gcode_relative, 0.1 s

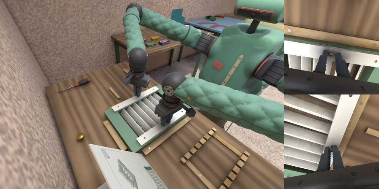R 720 -125 71, 0 0 -100, 59 -81 0, 8. L 703 91 60, 0 0 -100, 100 3 0, 21. Camera 990 320 532, -42 -62 -67, -84 54 3

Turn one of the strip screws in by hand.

T1 G91 G1 X0.1 Y0.1 Z-1.7 A0.0 B0.0 C0.0 S0.0
T2 G91 G1 X0.0 Y0.0 Z0.0 A0.0 B0.0 C0.0 S4.5
